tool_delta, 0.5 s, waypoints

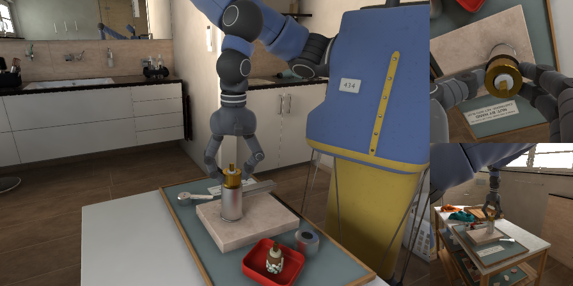R 42 320 626, 1 100 1, -100 1 -3, 38, tips 0 -30 175, 15 30 177, -15 31 177. Camera 1231, 0 35 94, 100 1 0

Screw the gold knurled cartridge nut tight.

R502501499500500614485t500531487i500474492m500474492
